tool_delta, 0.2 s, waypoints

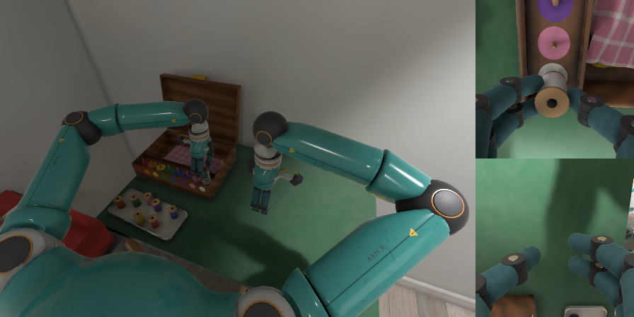R 58 517 391, 0 100 0, -38 0 -93, 24, tips 0 -21 146, 12 20 146, -12 20 147. L -128 587 580, 0 100 1, 39 -1 92, 18, tips 0 18 145, 12 -18 146, -12 -17 146. Base. Camera 1479, -2 68 74, 100 3 0

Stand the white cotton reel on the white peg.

R500500500500500500499t500500500i500500500m500500500 L500500506500500500486t500488496i500510496m500509497 B500500500
